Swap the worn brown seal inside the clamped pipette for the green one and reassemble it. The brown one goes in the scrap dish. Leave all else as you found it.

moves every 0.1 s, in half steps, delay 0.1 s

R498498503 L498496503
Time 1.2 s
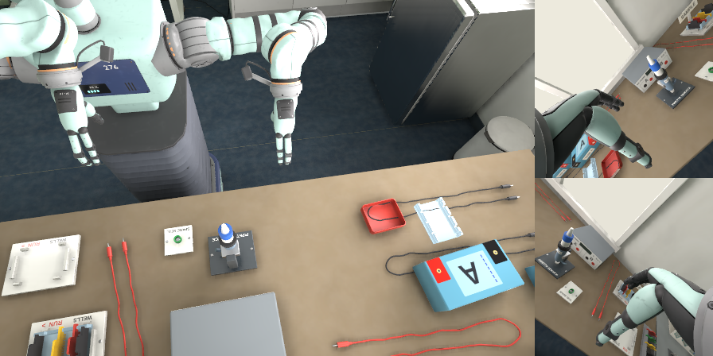C563 R417628336500600500512500401081t513490603i518589604m503590605e343578336 L510645348500600500488500599080t513510603i518411604m503410605e531632433

B500505500
B500516500
B500526500
B500525500
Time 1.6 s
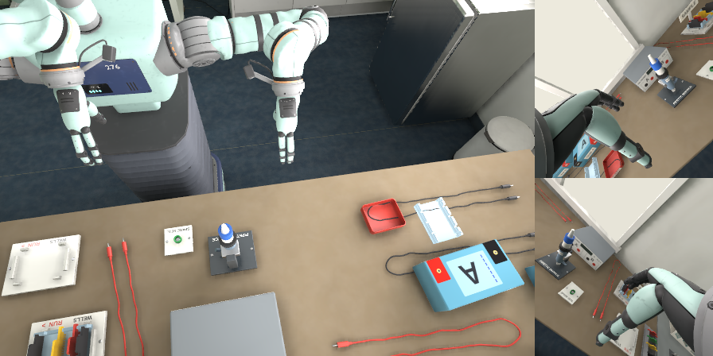C563 R421628337500600500512500401081t513490603i518589604m503590605e349578337 L514644348500600500488500599080t513510603i518411604m503410605e537632434

B500515500
R494496501 L494496501
hold
hold
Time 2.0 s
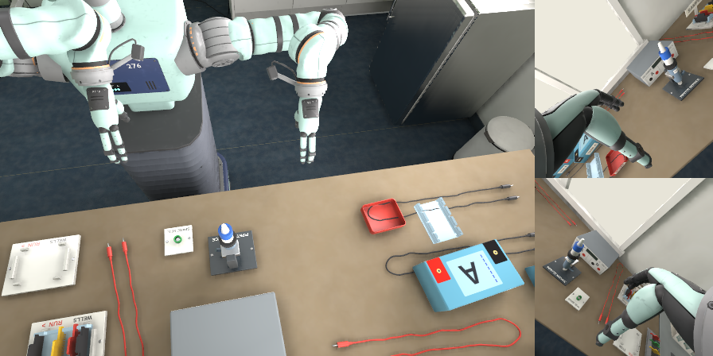C563 R427628337500600500512500401081t513490603i518589604m503590605e351578338 L520645349500600500488500599080t513510603i518411604m503410605e541631434

hold
hold
hold
hold
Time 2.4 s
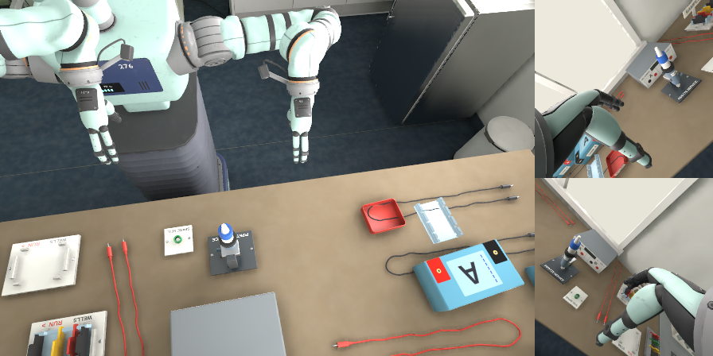C563 R427628337500600500512500401081t513490603i518589604m503590605e353578338 L520645349500600500488500599080t513510603i518411604m503410605e540632435

hold
hold
R511514486499506492500t500504501i500496501m500496500 Lt500496501i500504501m500504500
R536532470498514483500t500510501i500490501m500490500 Lt500490501i500510501m500510500
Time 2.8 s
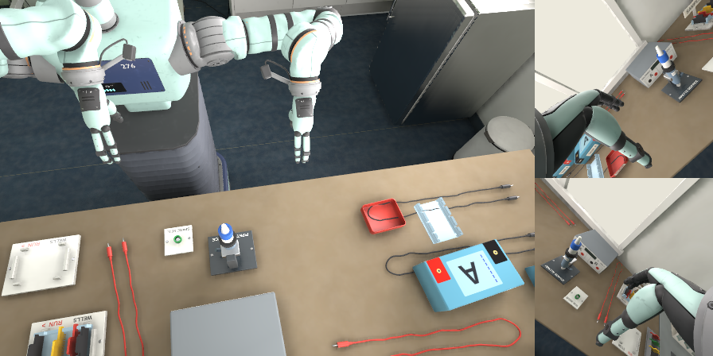C563 R428629336502600500510500401081t513490603i518588605m503589605e353579337 L519645349500600500488500599080t513510603i518412605m503411605e541632434

R549544462497518478500t500511501i500488501m500488500 Lt500489501i500512501m500512500
R553548457495520474500t500513500i500488500m500488500 Lt500487500i500512500m500512500
R551550456496520472500t500504500i500499500m500499500 Lt500489500i500511500m500512500
R549550457496520472500t501519500i500489500m500494500 Lt500488500i500511500m500512500
